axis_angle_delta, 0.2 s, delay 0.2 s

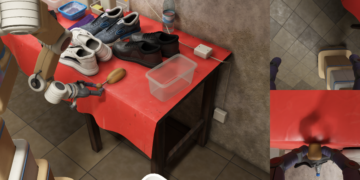R 337 -407 15, 61 -60 -52, 70 71 0, 22, tips 0 -20 146, 0 19 147. L 558 280 305, 0 0 -100, 0 -100 0, 126, tips 0 75 146, 0 -74 147. Camera -731 -539 962, 74 -2 -67, -6 -100 -4

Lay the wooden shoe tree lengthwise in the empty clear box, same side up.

right position: 0.1 -0.2 1.7; rotation: 0.67 0.74 -0.03 6.5; gripper: 0.4; thumb: 0.0 2.7 -1.4; index: 0.0 -3.9 -2.3
left position: 0.0 0.0 0.0; rotation: 0.10 -1.00 -0.03 0.1
